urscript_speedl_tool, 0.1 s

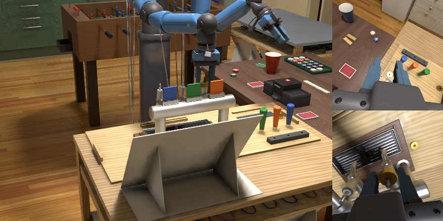R 149 592 1575, 0 100 0, 99 0 17, 40. L 500 496 1843, 54 64 -55, -71 0 -70, 28. Base. Camera 838, 0 41 91, 100 -1 0

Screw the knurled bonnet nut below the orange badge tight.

speedl(in_tool([0.003, 0.002, -0.004, 0.00, 0.00, 0.02]), a=5) # right
rq_move(255) # right
speedl(in_tool([0.000, 0.000, 0.000, 0.00, 0.00, 0.00]), a=5) # left
rq_move(180) # left
set_base([0.000, 0.000, 0.00])
